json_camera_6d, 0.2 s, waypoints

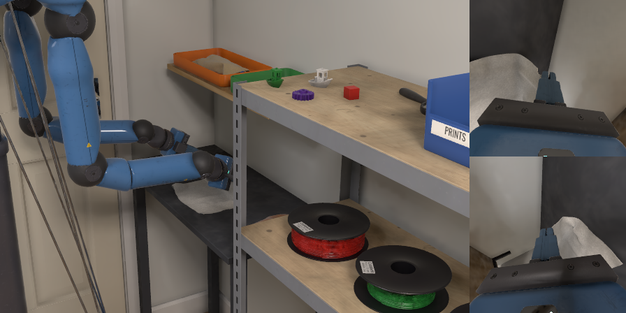R 5 65 2017, 43 19 88, -24 97 -9, 1. L -121 -8 2214, 74 31 59, 43 -90 -7, 2. Base. Camera 899, 0 -93 -36
{"right": {"position": [0.005, 0.065, 2.017], "rotation": [0.871, 0.172, -0.460, -0.241, 0.966, -0.095], "gripper": 0.001}, "left": {"position": [-0.121, -0.008, 2.214], "rotation": [-0.509, -0.309, 0.803, 0.432, -0.899, -0.072], "gripper": 0.002}, "base": [0.000, 0.000, 0.000]}

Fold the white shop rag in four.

{"right": {"position": [-0.010, 0.078, 2.011], "rotation": [0.867, 0.177, -0.467, -0.248, 0.964, -0.095], "gripper": 0.000}, "left": {"position": [-0.136, 0.005, 2.208], "rotation": [-0.508, -0.305, 0.805, 0.430, -0.900, -0.070], "gripper": 0.000}, "base": [0.000, 0.000, 0.000]}
